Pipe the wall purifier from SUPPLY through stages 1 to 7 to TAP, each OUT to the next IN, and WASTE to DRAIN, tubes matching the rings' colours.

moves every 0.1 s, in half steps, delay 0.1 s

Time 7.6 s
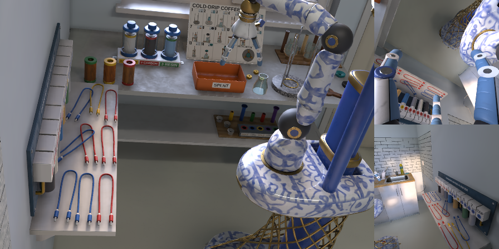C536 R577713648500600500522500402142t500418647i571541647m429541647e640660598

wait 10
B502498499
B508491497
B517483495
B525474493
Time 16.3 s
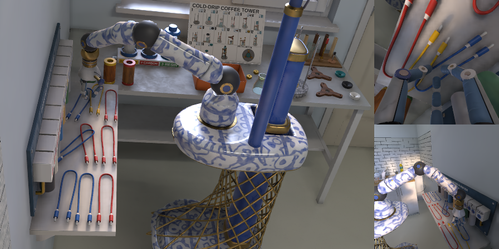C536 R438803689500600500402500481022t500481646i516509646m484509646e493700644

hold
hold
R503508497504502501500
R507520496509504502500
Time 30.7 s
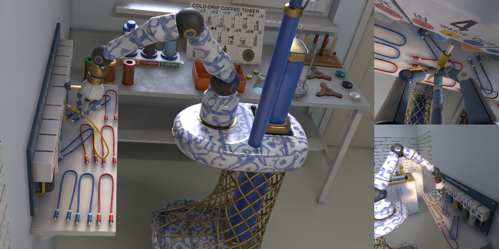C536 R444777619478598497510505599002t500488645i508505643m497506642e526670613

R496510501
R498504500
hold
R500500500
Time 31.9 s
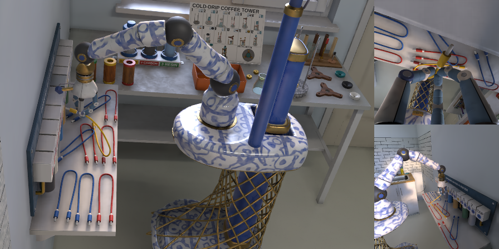C536 R444775618502600500510500599002t500488645i508505643m497506642e517678610

R492500500
R492500500
R492498500
R494500499
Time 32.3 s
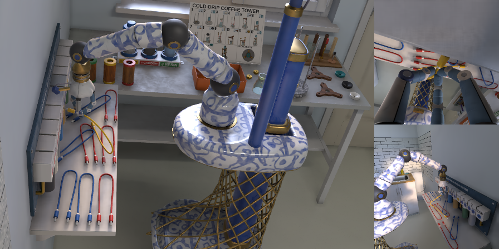C536 R443775617504600500510499599002t500488645i508505643m497506642e515680610

R498500500
hold
hold
hold
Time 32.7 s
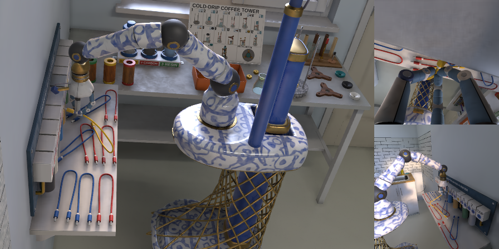C536 R442775617504600500510499599002t500488645i508505643m497506642e514680610

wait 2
R500494502499498506500
R503486503498496511500
R505482505499494513500
R503482505499494515500
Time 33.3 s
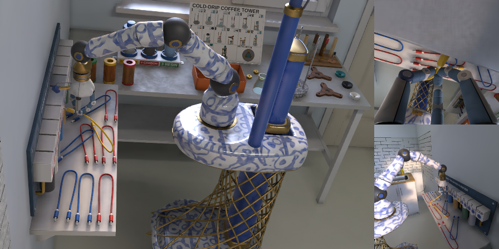C536 R442774618500600500509500600002t500488645i508505643m497506642e517678611

R501484504499496513500
R502486501500496510500
R500492502499498506500
hold
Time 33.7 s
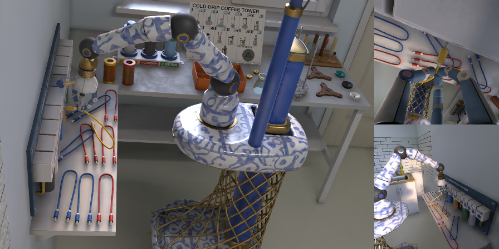C536 R443771619491600499505501600002t500488645i508505643m497506642e522673612

hold
hold
hold
hold
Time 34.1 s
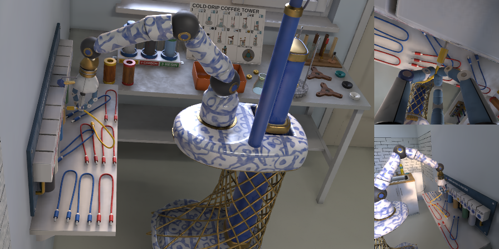C536 R442770619490599499505502600002t500488645i508505643m497506642e522673612

R500502498t500514492i483490489m511490491
R497504497500500502500t500513493i485491490m510491492
R493502497t500512494i486492491m508491493
R489500498501500504500i487492492m508492494
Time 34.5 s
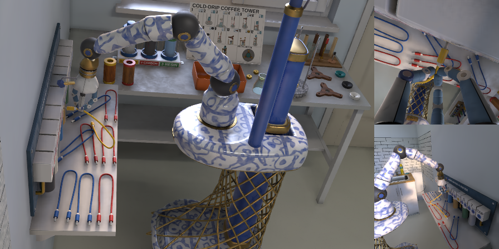C536 R442771618490599499505502600002t500488645i508505643m497506642e522673612

R487500499t500511495i488493493m507492495
R487500499
R487500499
R490500500
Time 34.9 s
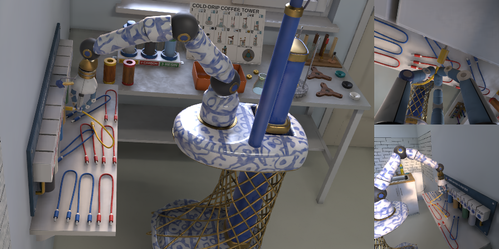C536 R441771618488599499505501600002t500488645i508505644m497506642e521674612

hold
hold
hold
R496498501t500509495i490494494m505494496
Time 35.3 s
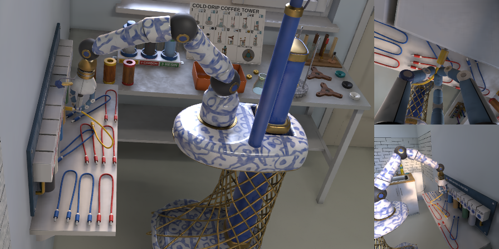C536 R440771618488599499505501600002t500488645i508505644m497506642e521674612

R498498500t500501498i499499498m496498500
Rt500492501i509505502m487504504
R498498500500498502500t500489501i512507502m483506504
R498500499503490512500t500489502i512506503m483507505
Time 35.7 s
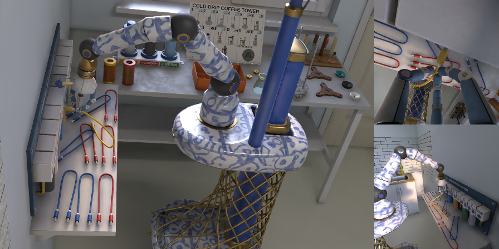C536 R440771618488599499505501600011t500484645i511507644m492507643e521674612

R500500498507480523500t500495501i507503502m486506503
R501498498512472532500m495502501
R500498498513468538500m501500500
R498500499514466542500
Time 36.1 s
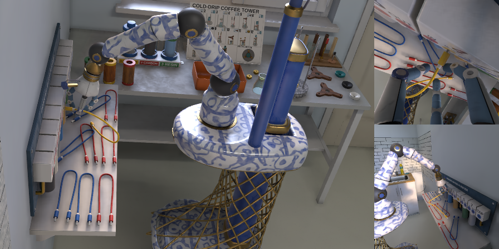C536 R439771618470595502489495599033t500476647i520511647m477513647e527670612

R498502499514464542500
R498502499514464542500i500499500
R496500499513466540500
R496498499515470538500
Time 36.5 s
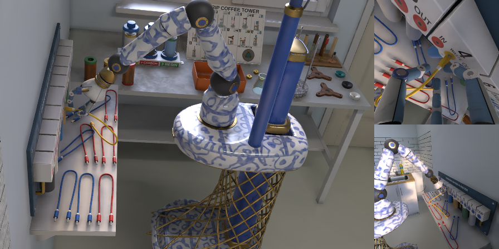C536 R438771618442582499468478592031t500477647i519513647m480512647e533664619

R498498499512474532500
R499498496507480523500
R497500497504488516500i502496500
R498502499502494508500
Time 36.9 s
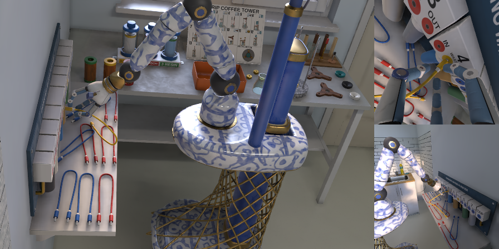C536 R437770617427569494459464584031t500477647i520512647m480512647e531662629

Ri500500499
Ri499501500
hold
hold
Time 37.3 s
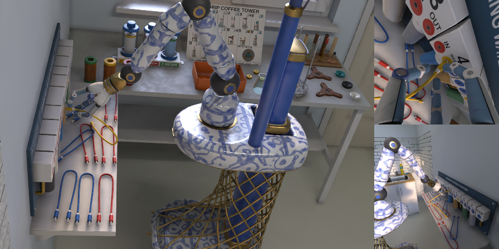C536 R437770617426567493458463583031t500477647i520511647m480512647e530662630

R498500500
R496500501t500504500i497498500m503498500
Rt500506500i495497500m505497500
Rt500506500i499500500
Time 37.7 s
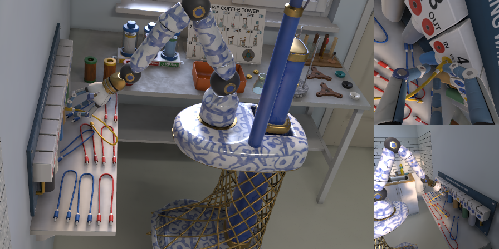C536 R437770617426567493458463583028t500479647i519511647m481511647e530662630

Rt500506500m505497500
Rt500506500m505497500
Rt500506500m505497500
Rt500506500m505497500
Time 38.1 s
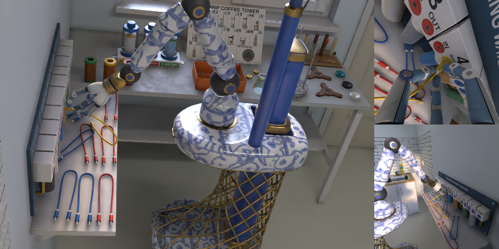C536 R437770617426567493458463583018t500486647i519511647m487508647e530662630

Rt500502500m505497500
Rt500500499m505497499
Rm505497499
Rt500503499i498498499m502499499
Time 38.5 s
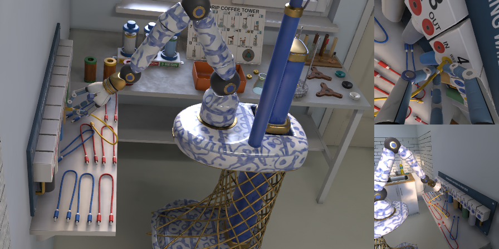C536 R437770617426567493458463583014t500488647i519511647m492505647e530662630

Rt500510496i489494495m510494494
Rt500517492i481489490m518490487
Rt500518490i478487488m521488485
R498502499500498498500t500519489i477486486m522486483
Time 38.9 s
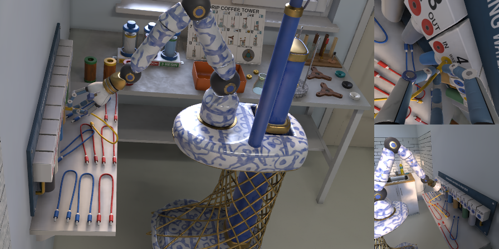C536 R437770617426567493459463583010t500490646i518510646m493505647e530662631

R494506499t500519489i477487486m523485482
R488506501500500498500
R484508500
R479508499
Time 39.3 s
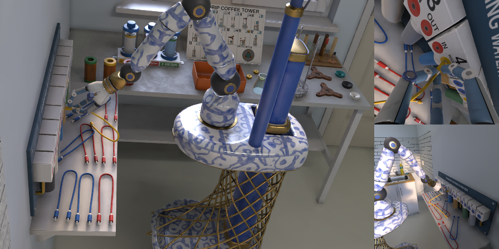C536 R436770617425566492458463583009t500491646i516509645m493505647e530662631

R475508500
R471508499
R469510499
R473510500
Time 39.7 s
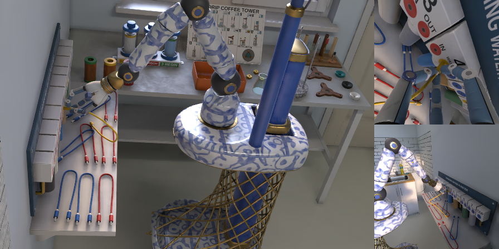C536 R434770617425566492458463583008t500490647i515508643m492503646e529663631

R473510500
R471510499
hold
Rt500521488i480490490
hold
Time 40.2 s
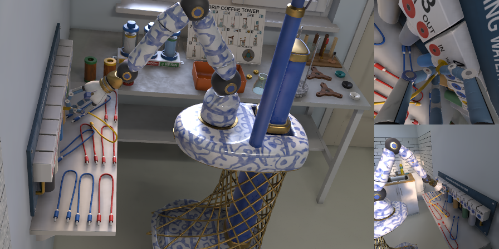C536 R434770617426567492458463583008t500489647i514507642m491502646e528663631

hold
R482510500
R488510501
R498510500
R504508501
R506508501
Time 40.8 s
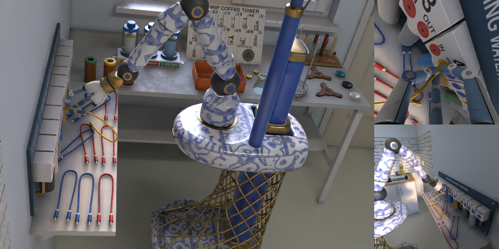C536 R434770617425566492458463583008t500489647i515508643m492503646e529663631

R506508501
hold
hold
R500500500500500500500
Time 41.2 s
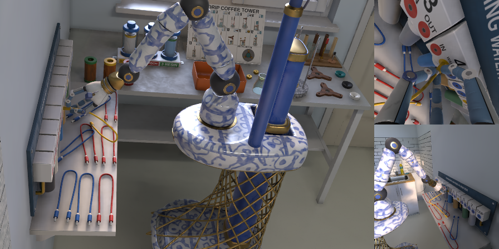C536 R435770617425566492459463583008t500490647i516509644m493505647e529663631

hold
hold
hold
R500500500500500500500
hold
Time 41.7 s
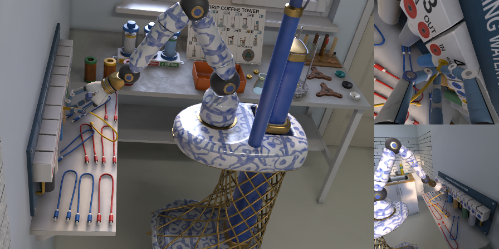C536 R435770617424565492459462583008t500491647i515509644m493505647e529663631

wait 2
Rt500518488m523486482
R504504501501500494500t500511493i485491493m515491489
R506508501500500492500t500499498i494497499m501499497
R506508501t500491500i500500502m491504500
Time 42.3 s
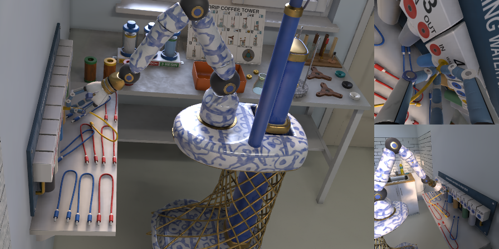C536 R435770617424565492459462583008t500490647i515509645m493505647e529663631

Rt500491500i501501502m490505500
Rt500492501m490505501
Rt500497500m496502500
Ri498499500
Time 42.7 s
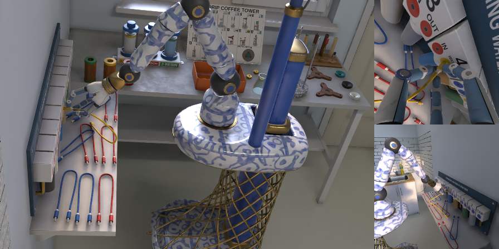C536 R436770617426566492458463583023t500481647i518511647m484509646e530663631

Rt500501500m501500500
R500504502i497498499
R500502502
R502500501i496498499
R506494501499498496500i495498499
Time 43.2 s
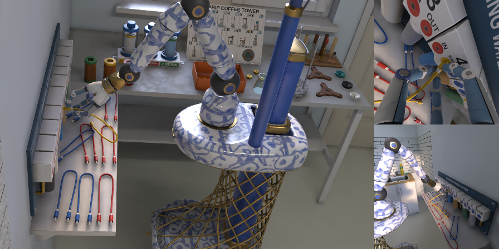C536 R436770617426567492458463583024t500481647i519510647m483510646e530662631

R517478502498496490500i495498499
R525466509496492482500i496498499
R520474524495488481500i500500499
R511492540495488479500i502501500
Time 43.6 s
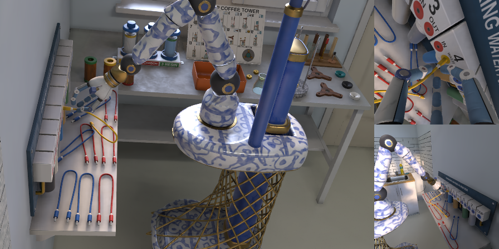C536 R440766618432573488452469582021t500481647i514508646m484510646e535660635

R505500548495490479500
R505502550493488479500
R503512573491484471500
R498524605487480462500e475552639
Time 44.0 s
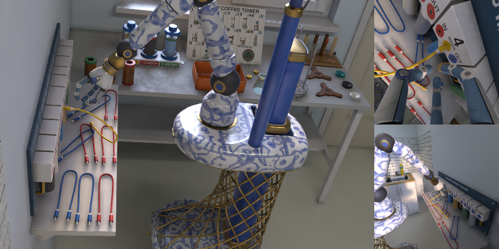C536 R442766628446582479441480578022t500481647i516509646m484510646e535660654

R497532622489478460500e467564623
R497536622495478460500e460568591
R498542617512482464500e453556546
R498548607530486470500e448540504
